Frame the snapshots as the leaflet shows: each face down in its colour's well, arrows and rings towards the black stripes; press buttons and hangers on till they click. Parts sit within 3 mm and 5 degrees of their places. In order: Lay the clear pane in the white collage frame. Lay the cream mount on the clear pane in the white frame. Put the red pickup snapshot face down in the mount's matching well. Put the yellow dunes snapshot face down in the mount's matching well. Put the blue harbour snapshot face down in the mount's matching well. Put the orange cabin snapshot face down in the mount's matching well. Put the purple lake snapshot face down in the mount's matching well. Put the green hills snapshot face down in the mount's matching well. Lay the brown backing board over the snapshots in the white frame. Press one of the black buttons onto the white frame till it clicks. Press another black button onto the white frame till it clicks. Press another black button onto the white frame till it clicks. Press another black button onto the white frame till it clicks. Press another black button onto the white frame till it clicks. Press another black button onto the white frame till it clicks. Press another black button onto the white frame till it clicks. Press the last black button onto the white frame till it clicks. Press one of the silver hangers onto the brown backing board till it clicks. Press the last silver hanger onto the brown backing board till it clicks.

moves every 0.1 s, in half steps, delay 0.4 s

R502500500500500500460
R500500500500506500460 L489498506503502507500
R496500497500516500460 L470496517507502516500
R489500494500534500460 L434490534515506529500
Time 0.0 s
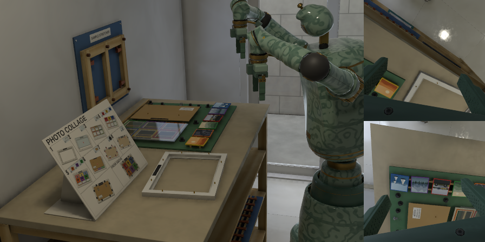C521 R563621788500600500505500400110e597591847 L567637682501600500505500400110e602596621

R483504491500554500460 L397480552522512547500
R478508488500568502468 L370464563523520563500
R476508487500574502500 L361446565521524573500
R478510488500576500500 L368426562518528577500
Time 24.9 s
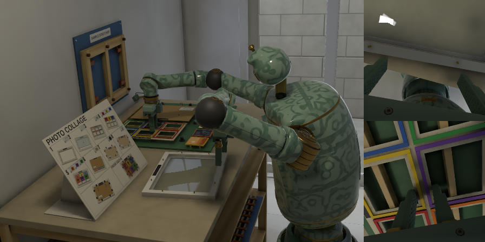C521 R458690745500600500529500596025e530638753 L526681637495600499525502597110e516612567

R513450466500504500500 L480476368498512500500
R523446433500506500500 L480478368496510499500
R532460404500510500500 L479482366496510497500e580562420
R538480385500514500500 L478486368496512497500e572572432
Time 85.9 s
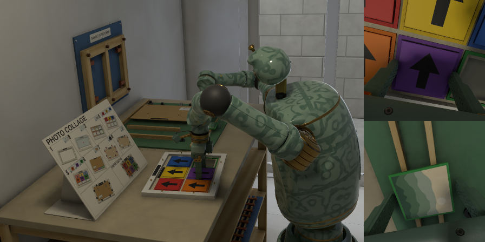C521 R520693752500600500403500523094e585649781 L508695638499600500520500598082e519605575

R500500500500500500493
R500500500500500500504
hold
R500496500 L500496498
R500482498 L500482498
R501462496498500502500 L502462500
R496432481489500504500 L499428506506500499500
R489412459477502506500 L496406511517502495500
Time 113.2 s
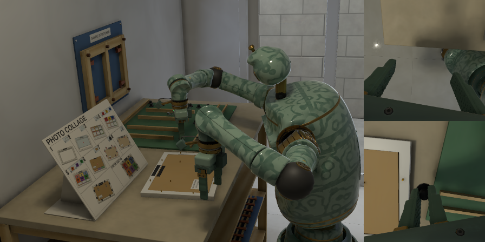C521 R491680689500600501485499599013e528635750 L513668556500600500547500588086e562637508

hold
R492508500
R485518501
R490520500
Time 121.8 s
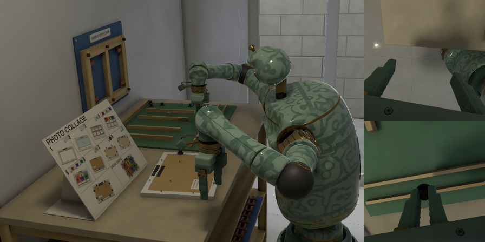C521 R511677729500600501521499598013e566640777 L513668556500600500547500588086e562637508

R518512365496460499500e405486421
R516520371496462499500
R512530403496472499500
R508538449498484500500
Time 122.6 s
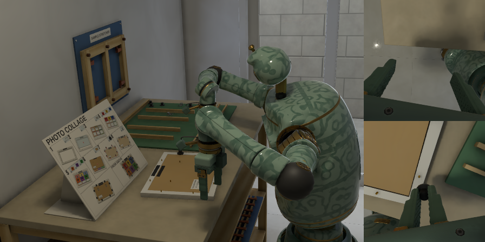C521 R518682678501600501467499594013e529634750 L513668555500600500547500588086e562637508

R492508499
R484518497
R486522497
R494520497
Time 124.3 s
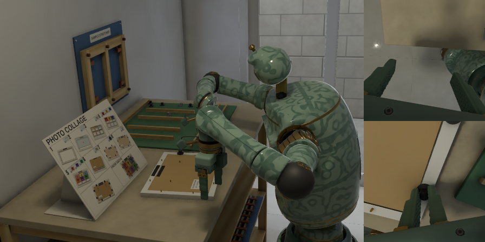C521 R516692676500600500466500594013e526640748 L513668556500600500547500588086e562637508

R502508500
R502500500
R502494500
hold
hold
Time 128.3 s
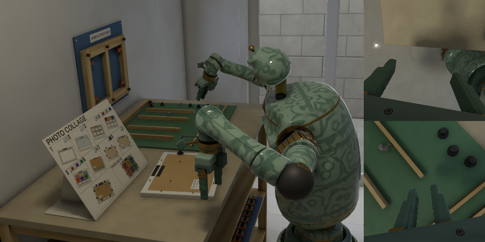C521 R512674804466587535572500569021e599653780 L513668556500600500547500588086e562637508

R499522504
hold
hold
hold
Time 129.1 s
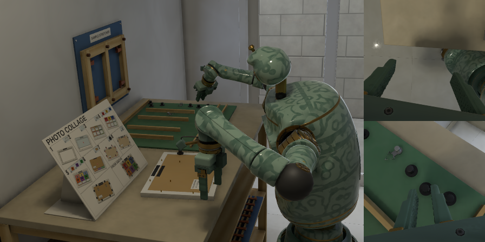C521 R513684826469582548584500555021e598654780 L513668556500600500547500588086e562638508

R497524506
R500518502
R502510500
hold
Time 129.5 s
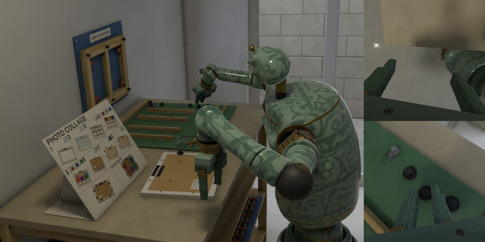C521 R511689828469582548584500554021e597654781 L513668556500600500547500588086e562638508

hold
hold
R500500500500500500479
hold
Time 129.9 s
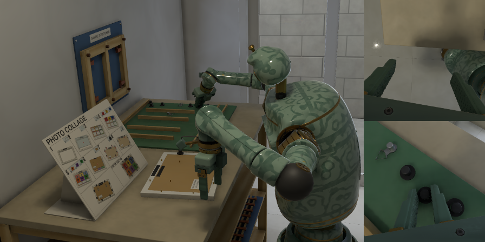C521 R510693829469582548584500554021e596654781 L513668556500600500547500588086e562638508

hold
hold
hold
hold
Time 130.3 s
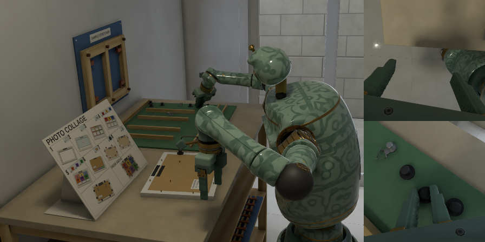C521 R511693829469582548584500554013e597654781 L513668556500600500547500588086e562638508

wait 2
R500496500
R500482500
R499462496500496500500
R496444469500482500500
R492436433500466500500
R489452398500448500500e530512493
R487474373500434500500e534518492
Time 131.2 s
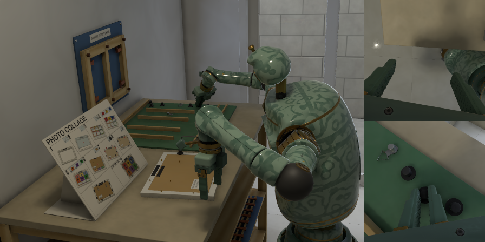C521 R510690829469582548584500554013e596654781 L513668556500600500547500588086e562638508

R486488361498428500500e532518494
R486492357498426500500e522512494
R487494355498428500500e513512496
R488494357498430500500
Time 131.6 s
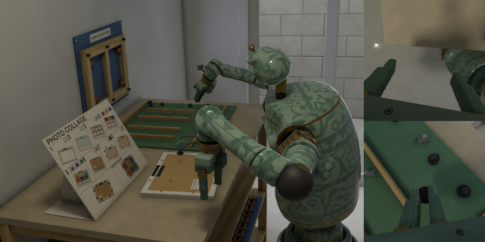C521 R509679812456582538565500576013e600655780 L513668556500600500547500588086e561638508

R491496356498432500500
R493496356498434500500
R493496354498436500500e471492505
R495496356498438500500e460488509
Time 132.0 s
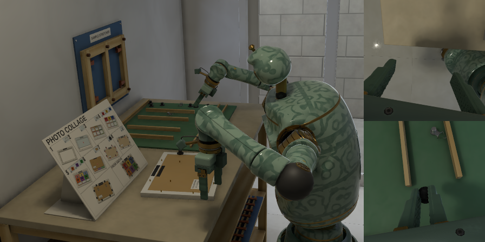C521 R506678783444582511518499598013e605658779 L513668556500600500547500588086e562637508

R495496356498442500500e450480507
R496498359496446499500
R497498357498448500500
R497498357498450500500
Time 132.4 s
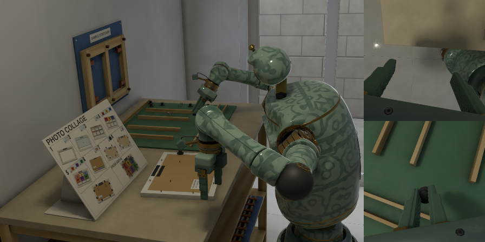C521 R505677752445582485472499596013e602656780 L513668556500600500547500588086e562638508

R496498359498454500500
R498498361498460500500e401452485
R498498363498464502500e397450476
R498498361496466501500e391452463
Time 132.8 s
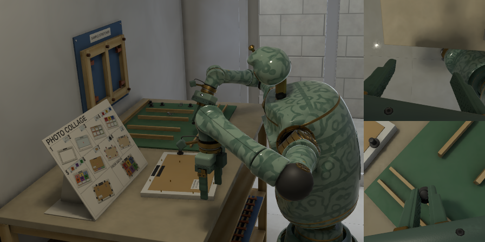C521 R504676723456583465437499578013e589650781 L513668556500600500547500588086e561638508

R498500363496468499500
R498498363498470500500
R498498363498474500500
R498500363498478500500e391470408
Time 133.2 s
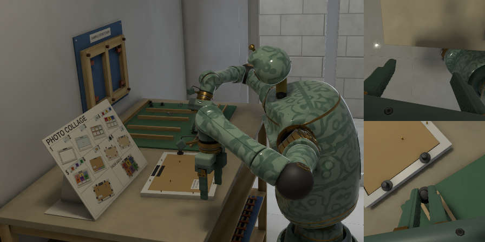C521 R504676694467582454418499557013e568640778 L513668556500600500547500588086e562637508

R496502363498482502500e402476404
R496502363498484502500e412480396
R497502365498486500500e422484385
R497502365498486500500
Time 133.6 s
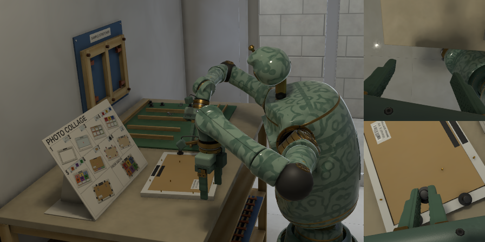C521 R503676666478583448408500539013e544632764 L513668556500600500547500588086e561638508

R495504365498488502500
R495508367498490502500
R496516373498492500500
R497524387498494500500
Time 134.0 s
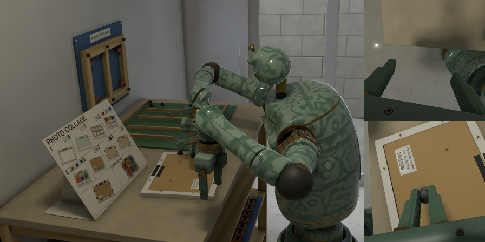C521 R502677637485583446404500528013e525627742 L513668556500600500547500588086e561638508

R499532431498496502500
R501536474
R501524496
hold
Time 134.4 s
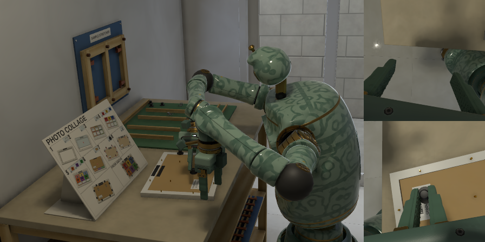C521 R501679610489583445402501521013e515628715 L513668556500600500547500588086e561638508

hold
hold
R497502483
R494508468
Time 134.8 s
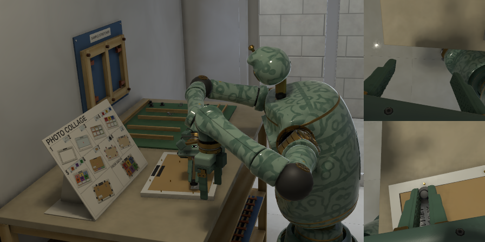C521 R501685604489582444402500519013e513632707 L513668556500600500547500588086e561638508

R495514471
R499516485
R501516496
R500514500
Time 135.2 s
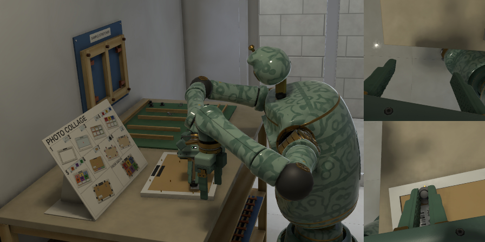C521 R500686602489582444402500519013e513633705 L513668556500600500547500588086e562638508

R500508500
hold
hold
R502506500
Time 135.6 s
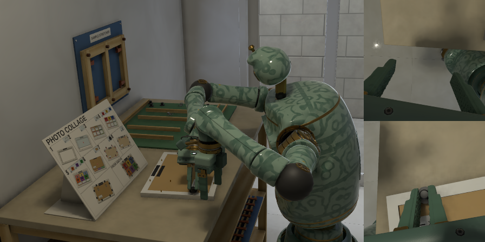C521 R500689598489582444402500519013e512635701 L513668556500600500547500588086e561638508

R502516500
R502520500
R502528500
hold
R502528500
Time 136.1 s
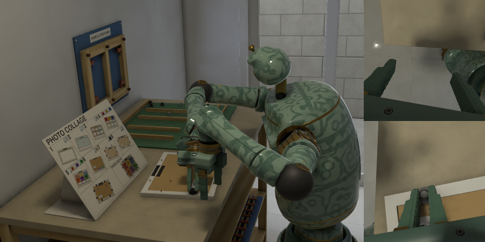C521 R500690598489582444402500519013e512636701 L513668556500600500547500588086e561638508

hold
hold
R502518500
R502508500
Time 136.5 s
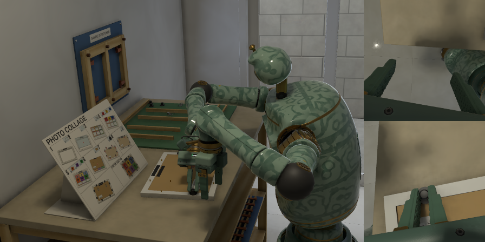C521 R500691598488580442402499519013e512637702 L513668556500600500547500588086e562638508

R502502500
R502496500
R502494500
hold
hold
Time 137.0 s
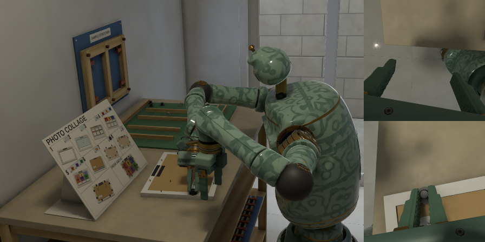C521 R500691598489581443402500519013e512637702 L513668556500600500547500588086e562638508

hold
R500496500500500500510
R500496500500500500508
R502498500
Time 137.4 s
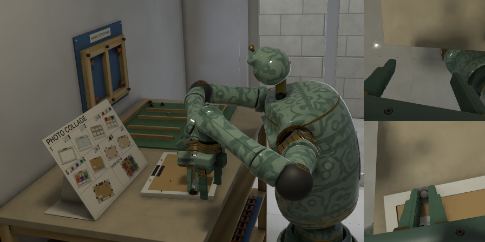C521 R500691599489582444402500519013e512636701 L513668556500600500547500588086e561638508

hold
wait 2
R502496500
R502482500
R499464506500502500500
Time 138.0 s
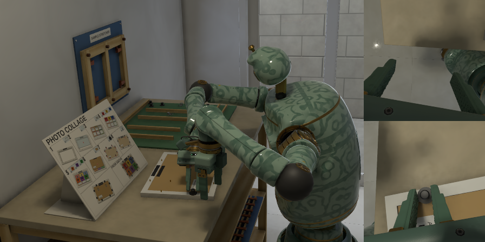C521 R500690598489582444402500519021e512636701 L513668556500600500547500588086e561638508

R495448538502514498500e511456527
R492442574507526497500e520438557
R490458606509536498500
R488480626509544496500
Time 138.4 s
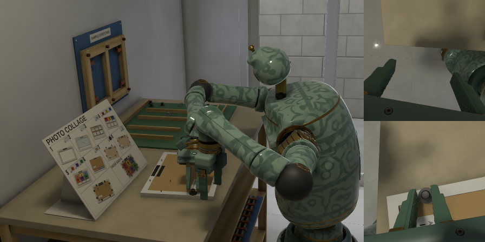C521 R500688598489582444402500519021e512635701 L513668556500600500547500588086e561638508

R490490637509548494500
R495494642512548492500
R502496641512550492500
R504498641510550492500
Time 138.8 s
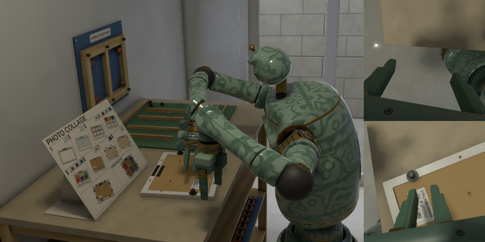C521 R498678616479584451408500540021e516624712 L513668556500600500547500588086e562638508

R510498640508550491500e561482587
R514500641508550489500
R520498640508550489500
R524498639508548489500
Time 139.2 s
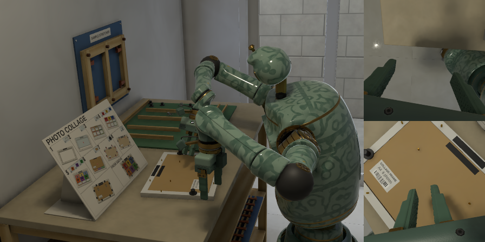C521 R496677645468588466428501570021e524618732 L513668556500600500547500588086e562638508

R529500638506548489500
R533500637505550487500e585516569
R539500636505550487500e587528565
R544500635504548489500e588550563
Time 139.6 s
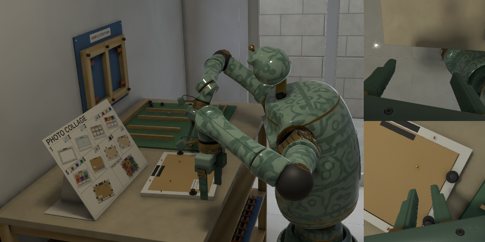C521 R499676675464592482458501591021e538617751 L513668556500600500547500588086e562638508

R546502633502548488500e586570559
R550502632502548488500e586578549
R555502629500548488500e587580537
R559502627500548488500e587578527
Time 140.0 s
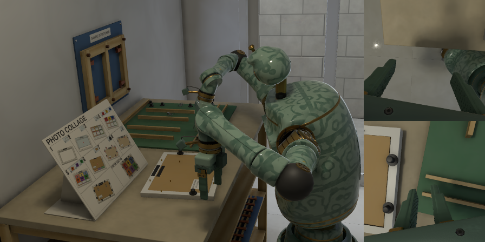C521 R506676703468595496492501600021e556621768 L513668556500600500547500588086e562638508

R564502626500548488500
R566502624498548487500
R569502621496548487500e582558499 Le500500502
R571502619496546489500e583538493
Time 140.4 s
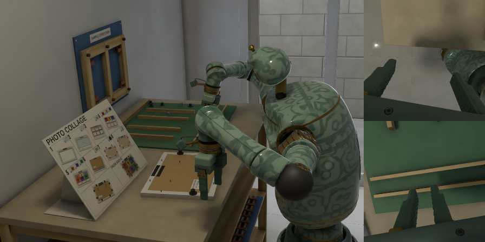C521 R517676731476597505526502596021e575638779 L513668556500600500547500588086e562638508

R575502618498544489500e588514486 Le500498502
R578502617498544491500e589492482 Le500500502
R578504615496544491500e586476478
R580504613496544491500e578464474 Le502498500
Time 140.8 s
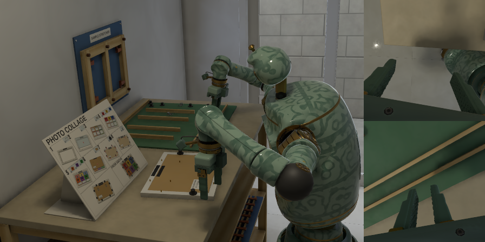C521 R530676756486599508557502582021e594653781 L513668556500600500547500588086e562638508

R583502609495544493500e568454472
R585502608495542495500e558450472
R585506602495540495500
R578508594495536495500
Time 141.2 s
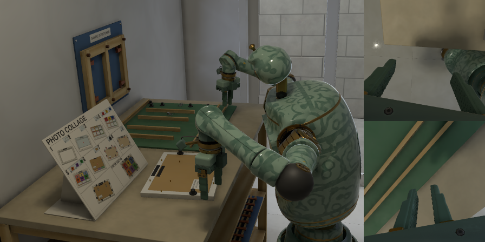C521 R546677780494600506580501560021e613654777 L513668556500600500547500588086e561638508

R560506570496528497500
R538504546498518498500
R520502522
hold
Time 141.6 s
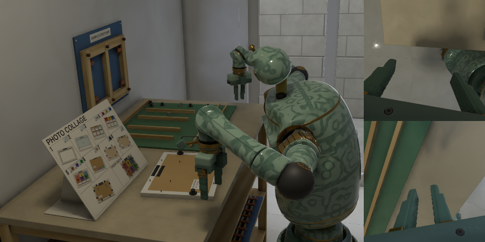C521 R563678802499600501594501533021e625645772 L513668556500600500547500588086e562637508

hold
hold
R500498502500502500500 B499499502
B496495507
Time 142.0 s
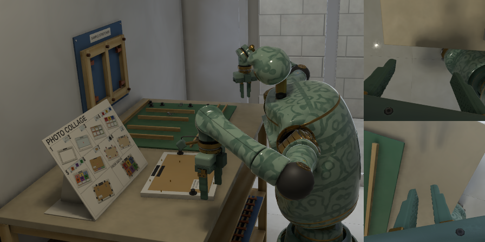C521 R569679811500600499597500522021e627643771 L513668556500600500547500588086e562637508

R502500500 B492489514
B487483522
B483478528
B479473535
B477469540
